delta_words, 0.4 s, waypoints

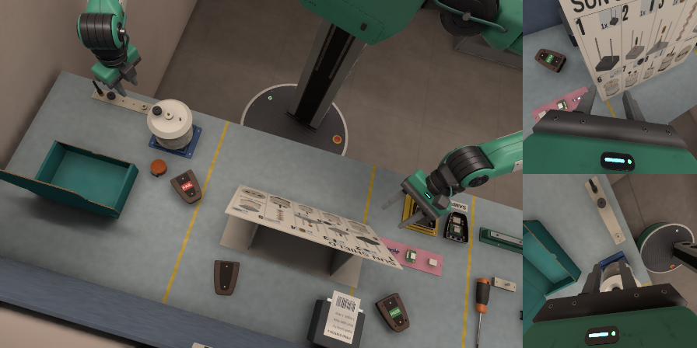R -273 841 520, 1 100 0, 56 0 83, 34. L 429 827 181, -45 82 -35, -63 -1 78, 50. Base. Camera 1030, 10 94 32, 99 -11 0

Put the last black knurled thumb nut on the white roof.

R left 100 down 117 away 68 ccw 18 L right 0 B500500500
